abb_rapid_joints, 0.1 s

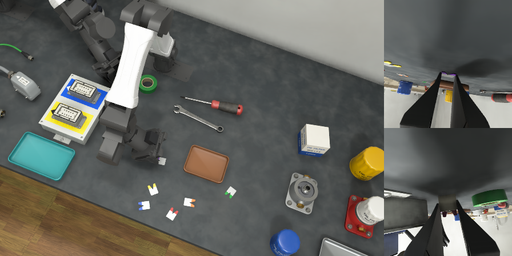R joints 76 29 102 1 97 6, 205 202 23, 30 68 -67, -92 40 -1, 26. L joints -3 24 106 57 136 100, 388 412 13, -13 72 -69, -98 -17 0, 21. Camera 770 551 998, -46 -7 -88, -35 93 11
T_ROB_R: MoveAbsJ [75.6,29.0,102.3,1.0,97.0,5.8], vmax, fine, tool0;
T_ROB_R: g_MoveTo 26.1;
T_ROB_L: MoveAbsJ [-3.2,24.0,105.8,57.2,136.2,99.8], vmax, fine, tool0;
T_ROB_L: g_MoveTo 20.8;

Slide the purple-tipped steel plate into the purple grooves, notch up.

T_ROB_R: g_MoveTo 16.1;
T_ROB_L: MoveAbsJ [-3.3,23.9,105.7,57.9,135.9,99.5], vmax, fine, tool0;
T_ROB_L: g_MoveTo 17.1;
